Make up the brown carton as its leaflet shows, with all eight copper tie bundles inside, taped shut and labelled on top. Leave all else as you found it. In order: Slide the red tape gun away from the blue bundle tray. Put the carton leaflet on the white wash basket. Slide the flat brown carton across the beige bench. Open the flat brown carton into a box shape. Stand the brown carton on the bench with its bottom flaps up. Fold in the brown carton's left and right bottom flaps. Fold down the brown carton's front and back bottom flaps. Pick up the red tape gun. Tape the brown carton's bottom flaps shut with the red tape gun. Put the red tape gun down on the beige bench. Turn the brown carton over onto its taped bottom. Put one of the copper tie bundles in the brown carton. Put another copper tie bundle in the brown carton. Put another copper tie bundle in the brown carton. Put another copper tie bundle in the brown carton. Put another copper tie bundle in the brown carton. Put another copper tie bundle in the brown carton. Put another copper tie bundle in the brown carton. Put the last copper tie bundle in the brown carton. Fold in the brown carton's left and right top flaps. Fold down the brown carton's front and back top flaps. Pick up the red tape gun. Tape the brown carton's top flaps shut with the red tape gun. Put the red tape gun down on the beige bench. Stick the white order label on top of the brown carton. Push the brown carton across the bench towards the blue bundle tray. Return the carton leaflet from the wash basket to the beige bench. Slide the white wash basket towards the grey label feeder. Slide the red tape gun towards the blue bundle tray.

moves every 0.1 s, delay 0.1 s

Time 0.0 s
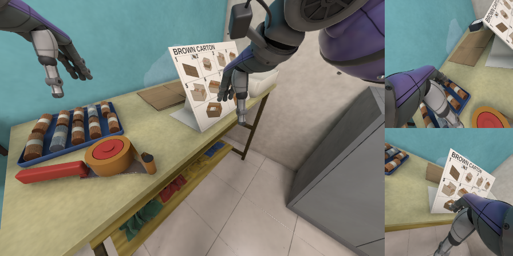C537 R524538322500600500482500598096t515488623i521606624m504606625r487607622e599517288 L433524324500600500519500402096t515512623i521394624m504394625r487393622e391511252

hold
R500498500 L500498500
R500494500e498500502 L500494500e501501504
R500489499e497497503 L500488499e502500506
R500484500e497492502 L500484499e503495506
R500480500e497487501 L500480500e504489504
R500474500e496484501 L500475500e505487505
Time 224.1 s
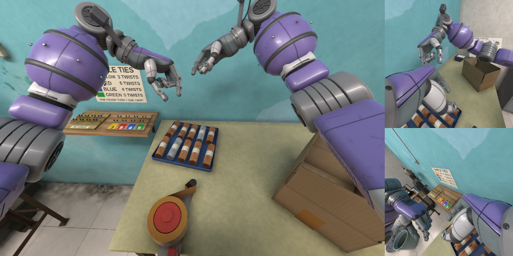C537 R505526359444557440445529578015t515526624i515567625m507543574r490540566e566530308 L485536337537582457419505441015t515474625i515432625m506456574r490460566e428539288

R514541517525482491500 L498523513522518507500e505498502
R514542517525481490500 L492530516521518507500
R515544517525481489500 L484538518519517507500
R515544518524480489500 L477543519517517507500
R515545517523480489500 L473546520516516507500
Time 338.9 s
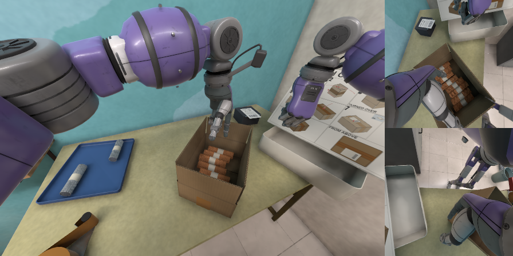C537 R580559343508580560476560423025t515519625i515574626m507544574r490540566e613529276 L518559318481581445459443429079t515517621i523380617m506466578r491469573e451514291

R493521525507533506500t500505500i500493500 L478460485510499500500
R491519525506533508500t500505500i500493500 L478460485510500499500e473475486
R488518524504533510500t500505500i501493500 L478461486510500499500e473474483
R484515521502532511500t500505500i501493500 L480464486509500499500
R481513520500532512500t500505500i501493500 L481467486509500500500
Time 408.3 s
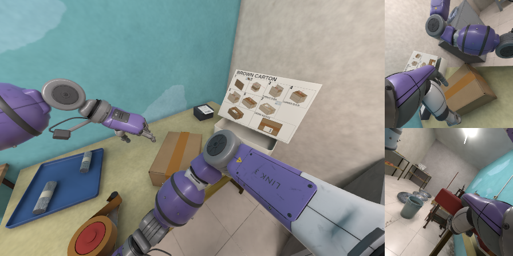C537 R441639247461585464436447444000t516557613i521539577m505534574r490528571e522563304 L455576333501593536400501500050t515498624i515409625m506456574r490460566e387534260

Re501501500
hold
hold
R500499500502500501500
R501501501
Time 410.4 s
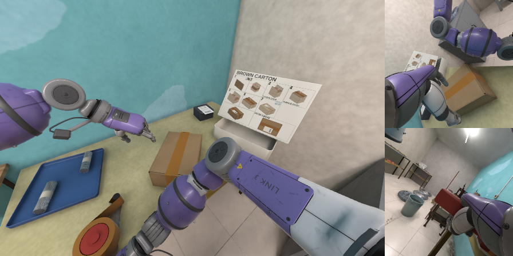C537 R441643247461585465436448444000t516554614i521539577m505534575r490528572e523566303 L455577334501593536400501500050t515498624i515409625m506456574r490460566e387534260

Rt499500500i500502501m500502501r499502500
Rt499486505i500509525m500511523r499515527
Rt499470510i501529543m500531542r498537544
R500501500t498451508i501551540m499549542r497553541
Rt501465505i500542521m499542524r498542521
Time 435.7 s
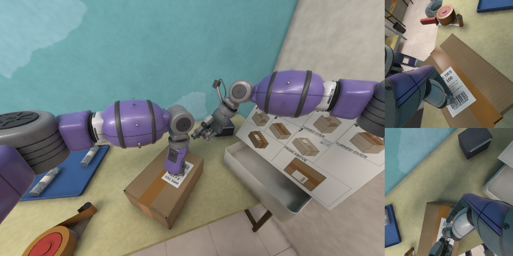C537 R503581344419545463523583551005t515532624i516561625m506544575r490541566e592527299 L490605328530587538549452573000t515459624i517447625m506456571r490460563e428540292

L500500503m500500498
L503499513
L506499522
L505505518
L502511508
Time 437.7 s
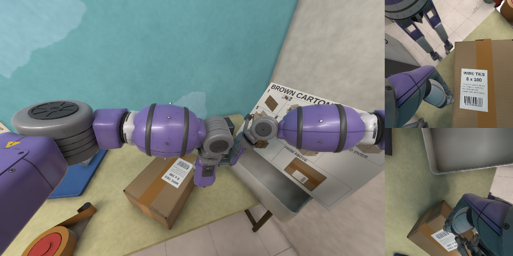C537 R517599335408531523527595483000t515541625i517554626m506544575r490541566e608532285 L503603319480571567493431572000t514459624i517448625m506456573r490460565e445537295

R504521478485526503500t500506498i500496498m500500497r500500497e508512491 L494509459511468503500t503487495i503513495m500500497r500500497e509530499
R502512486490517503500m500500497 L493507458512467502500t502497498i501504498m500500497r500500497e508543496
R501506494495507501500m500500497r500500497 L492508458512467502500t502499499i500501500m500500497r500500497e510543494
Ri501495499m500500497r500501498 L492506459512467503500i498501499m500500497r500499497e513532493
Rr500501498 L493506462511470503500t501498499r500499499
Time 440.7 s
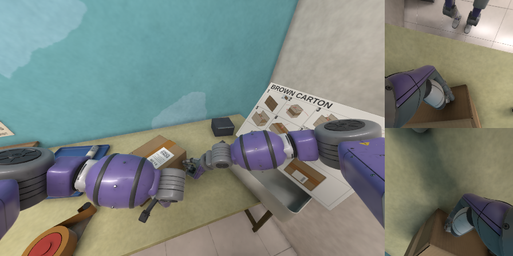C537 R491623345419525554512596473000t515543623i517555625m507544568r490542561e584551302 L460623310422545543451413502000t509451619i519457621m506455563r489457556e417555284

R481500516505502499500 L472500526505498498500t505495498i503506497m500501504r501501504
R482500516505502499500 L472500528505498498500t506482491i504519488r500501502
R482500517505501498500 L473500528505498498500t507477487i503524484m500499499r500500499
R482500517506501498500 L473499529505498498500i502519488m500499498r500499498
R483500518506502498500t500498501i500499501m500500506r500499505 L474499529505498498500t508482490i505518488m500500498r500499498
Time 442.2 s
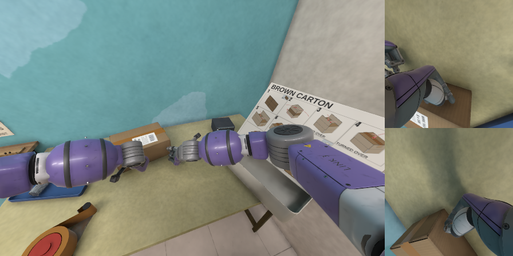C537 R470622364425517564519598496000t514540624i517552626m507544569r490540561e561559308 L429621342422543545444420478000t509443617i520465618m506453565r490457556e402551275

Lt508490494i503508495m500500498r500499498
L501500500t507498498i501501500
Lt506505503i500493504m501500497r500499498
Lt505512506i499486505m501500497r500499498
L501500500t505511506m500502499r500500501
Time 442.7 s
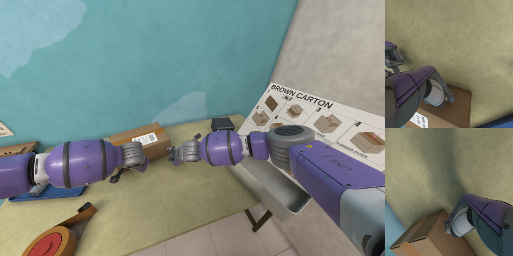C537 R470622364425517564518598496000t514540623i517552626m507544568r490541560e562559308 L429621342422543545443420479000t509445617i519463619m506453563r490456554e402551275

Lt505510505m500503502r500501503
Lt504508504i500491504m500503504r500502505
Li501491504m500501504r500502504
Lt504507503m500501504r500501503
R502491495 L502491495
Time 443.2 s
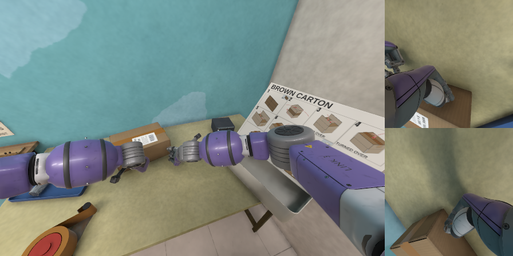C537 R470622364425517564518598496000t514540623i517552626m507544568r490541560e562559308 L429621342422543545443420479000t508451621i519457621m506456565r490458558e402551275

R507476487 L507476487t503506502r500500501
R510462481e523479500 L510462481
R512459478e523476500 L512459478i501494502r500500501
R509468483 L509467482
R504485491 L504484491
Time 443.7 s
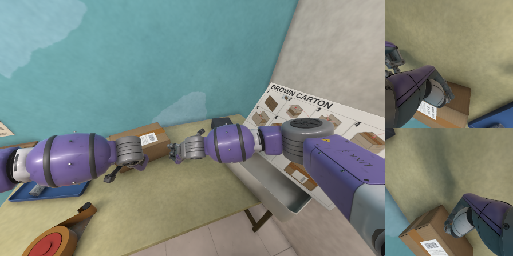C537 R474609357425516565518598496000t514540623i517552626m507544568r490541560e570552308 L433609336422544545443421479000t509453621i520454622m506456568r490458560e399545273

R500496498 Li501495502
hold
Lt502504501
hold
hold
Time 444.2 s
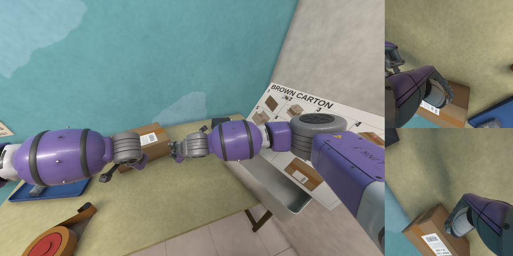C537 R475605355425517564519598496000t514540623i517552626m507544568r490541560e572550308 L434605333422544545443420479000t510456622i521450624m506456568r490458561e398543272

Lt502488495i502512495m500500501
Lt504475488i504524487m500499500r500500499
L499500500t505471483i502526483m500499498r500500498
Lt504483490i505514491m500500497r500499497
Lt504493497i505505497m500500497
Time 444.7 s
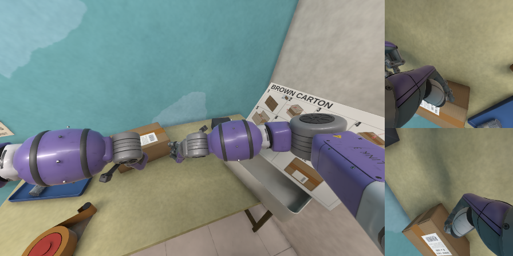C537 R475605355425517564518598496000t514540623i517552626m507544568r490541560e572550308 L434605333422543545443420479000t510445617i520462618m506455568r490458560e398543272

Lt503501502i504496502m500500497r500499497
Rt500497501i500506501m500499504r500500501 Lt503508506i503489505
Rt500481504i499524504m499502524r500496514 Lt502512507i502486506m500500497r500499498
Rt499461503i501540502m498521546r498508544 Lm500501499r500500501
Rt501456499i503540498m497555549r497537558 Li499494502m500501502r500501502
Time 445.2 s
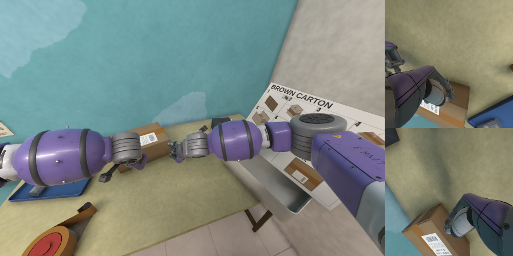C537 R475605355425517564518598496002t514535625i516561628m506542576r490539564e572550308 L433605333422543545443420479000t510451622i523455621m506454564r490457556e398543272

Rt501467496i505525497m499553531r496565543 Lm500501503r500502503
Rt501482496i503515497m500535509r499553517 Lt502500500i499500500m500501503r500501503
Ri502510497m500516500 Lt502499499i498501500m500501502
Rm500509499r501512498 Lt503498499i498502500
Lm500500501r500500501
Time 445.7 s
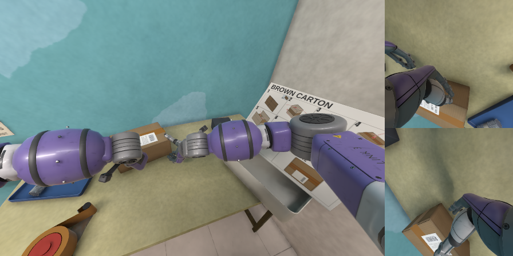C537 R475605355425517564518598496096t515489623i521602625m504600626r487600623e572550308 L433605333422543545443420479000t511457624i521449623m506456567r490458559e398543272

R503497500500500498500t500507502i500498501m500497500r500500499 L500500500500499499500t502495499i500504499m500499499r500500499
R519484501503500491500t500513501i500493500m500490500r500491500 L496498496499493495500t502498500i500502500m500500499r500500499
R536470502507500483500t500515501i500489500m500488500r500489500 L490495492497488491500i500501500m501500500r500501500
R546462503509500479500t500511500i500490500m500488500r500489500e523460495 L488494489496485489500m500500501r500500501
R548460503508499477500t500511500i500489500m500488500r500489500e522458493 L487494489496484489500m500500501r500500501
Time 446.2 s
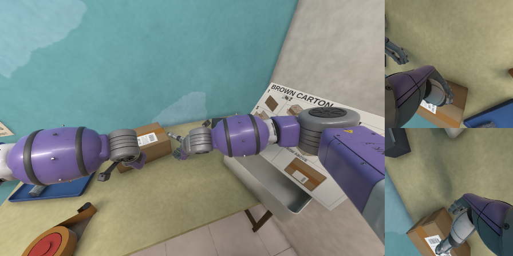C537 R482599355428522565530596500080t515500625i521595626m504596625r488597622e576544307 L432604331421549538440424475000t511458624i520449624m506456567r490458559e396543271

R547461503507499478500t500512500i500488500m500488500r500489500e522461490 L487494489497483489500
R547463502505500478500t500512500i500490500m500488500r500489500 L487495490497483489500
R547461503504500479500t500509500i500490500m500490500r500488500 L486494490496484488500
R547462503502500479500t500502500i500498500m500499500r500493500 L486494489496484488500m500500501
R548461503500500479500t500498500i500498500m500499500r500499500 L486494489496484488500
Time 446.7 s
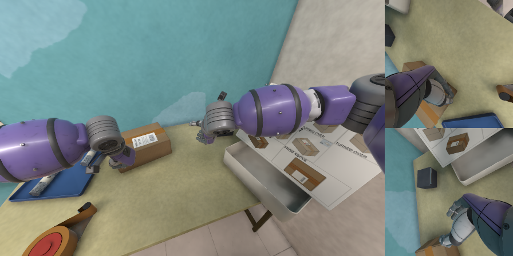C537 R504582357437539568560579511049t515516625i521580626m504579625r488581622e587526302 L426602326425565514436433463000t511458624i520449624m506456567r490458560e391542264

R548462503498500479500t500499500i500498500r500498500e518474482 L487495489497484489500
R547462503497499481500t500504499i500495499m500497499e517477481 L488495489497484489500
R549462503496499482500t500502500i500498500m500498500e518479479 L488494489496484489500
R549464503494499483500t500502500i500498500m500499500e516485481 L489495489496484489500
R549464504492499484500t500506500i500497500m500498500e515488483 L490495488496484489500
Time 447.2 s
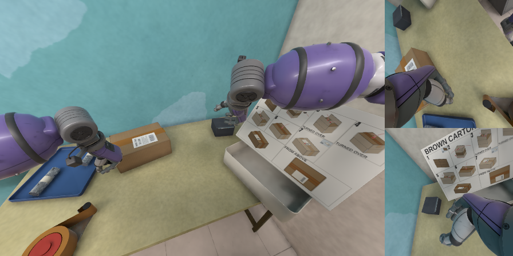C537 R532561358455561565585551511041t515519624i521574625m504575625r488575622e597514292 L419599318441580488436445447000t511458624i520449624m506456568r490458560e385541256

R550465505491498486500t500501500i501500500m500499500e512492483 L490496487496484488500
R550465504490498488500i500501500e512491483 L490494488497484488500
R550468504489497489500i500502500e510493486 L491496487497484489500e492497482
R551467504489496491500e508493487 L492494487497484489500
R553469504488495493500 L493494487496484488500
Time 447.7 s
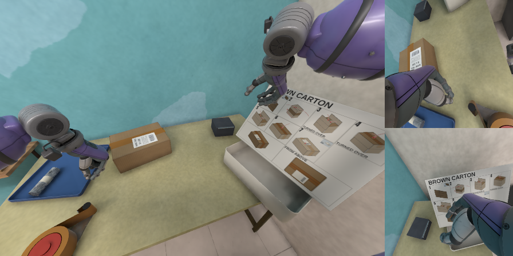C537 R558544359469580552595532507039t515520624i521574625m504574625r488575622e604509284 L415597311465588469443454432000t511458624i520449624m506456568r490458560e381540247

R554473504487495495500 L493497486496484488500
R556474504486493497500 L492496487496483488500
R556479504486491499500 L492496486496484489500
R559485503487488501500 L491496486496484489500
R557494503488486504500 L492496486497484489500
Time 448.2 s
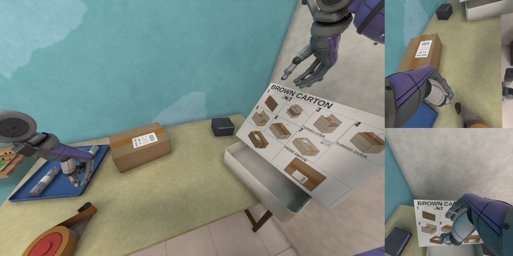C537 R586531360470591528595527512040t515519624i521574625m504574625r488575622e606507280 L413595304495590457455460420000t511458624i520449624m506456568r490458560e377539237

R556505502489484507500 L492496486497484488500
R555513501491483508500 L493496485496484488500
R547519500494484509500 L494497487496486490500
R541523500496484509500 L494498489497488491500
R533523500497486508500 L494498491498490493500
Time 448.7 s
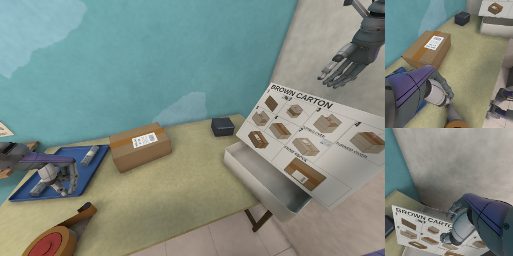C537 R611532360456590504587541529040t515519624i521574625m504574625r488575622e605509282 L410593297522586455469462413000t511458624i520449624m506456568r490458560e375538225

R519514500498491504500 L496498495499494496500
hold
R501500501
hold
hold
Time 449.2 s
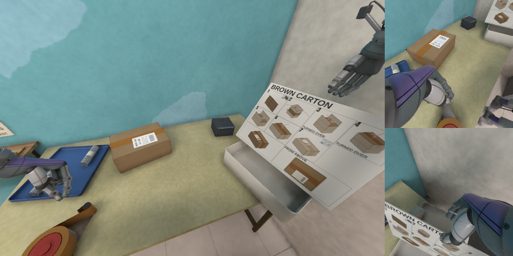C537 R622539359448585492577550540040t515519624i521574625m504574625r488575622e601511287 L409592294534583456476462411000t511458624i520449624m506456568r490458560e375538221

R496507499t500504500i500497500m500497500r500496500
R492513497t500505500i500495500m500495500r500494500
R490517495t500505500i500495500
R490517494t500502500i500499500m500499500
R489518495t500507499i500497500m500499500e515509485
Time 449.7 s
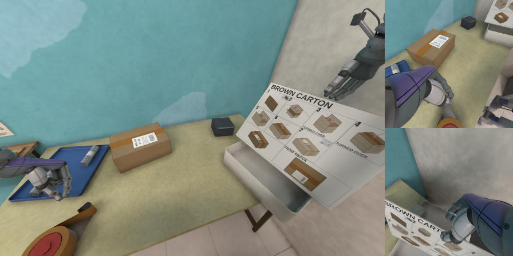C537 R620543359449586492577550540032t515523624i521571625m504571625r488570622e606514283 L409592294534583456476462411000t511458624i520449624m506456568r490458560e375538221

R490517496t500501500i500499500e511508488
R490517496t500504499i500496499m500498500e511508489
R491519495t500498500i500501500m500499500e510510491
R494510497i500501500e505506495
Re502502499
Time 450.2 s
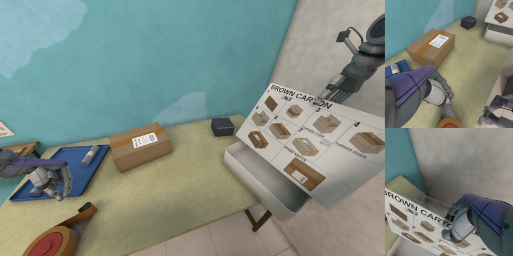C537 R614553356449585493577550540025t515528624i521567625m504568625r488569622e612519277 L409592294534583456476462411000t511458624i520449624m506456568r490458560e375538221

hold
L500500500
Rt500501500i500498500m500498500r500497500
Rt500503500i500496500m500495500r500494500
Ri500496500
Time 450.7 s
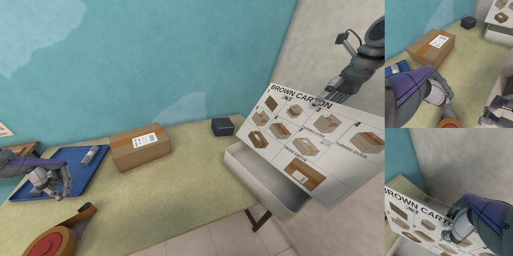C537 R613554356448585493577550540026t515527624i521567625m504567625r488567622e613519276 L409592294534583456476462411000t511458624i520449624m506456568r490458560e375538221

Rt500503500i500496500m500495500r500494500 Li499502499
Rt500503500i500496500m500495500r500494500
Ri500496500m500495500r500494500 Li500502499
Rt500503500i500496500m500495500r500494500
Rt500503500i500495500m500495500r500494500
